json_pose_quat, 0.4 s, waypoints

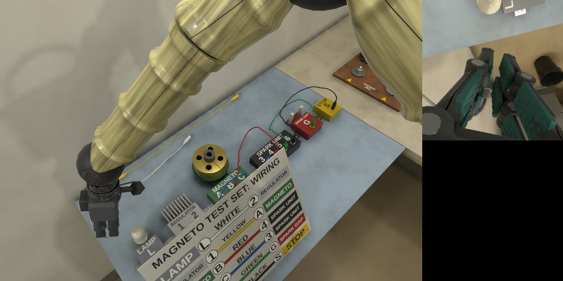R 751 137 956, 3 32 -95, -82 56 16, 11. Camera 371 102 1626, 45 -38 -81, -71 -70 -7
{"arm": {"position": [0.751, 0.137, 0.956], "rotation": [0.089, -0.450, 0.878, 0.136], "gripper": 0.011}}

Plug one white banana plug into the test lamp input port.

{"arm": {"position": [0.694, 0.100, 0.936], "rotation": [0.116, -0.720, 0.668, 0.150], "gripper": 0.000}}
